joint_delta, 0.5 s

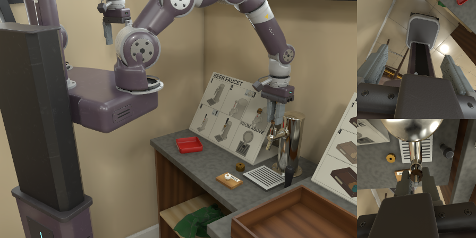R joints 37 41 29 73 0 36 -20, 425 -463 232, 0 0 -100, -30 -96 0, 21. L joints -15 -2 4 127 0 50 15, 321 121 461, 0 0 -100, 0 -100 0, 94. Torso joints 891. Base. Camera -603 -763 674, 76 51 -39, 55 -83 -2

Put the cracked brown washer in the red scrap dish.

R483444493533493530511495 L501501500499500500499500 B500500500
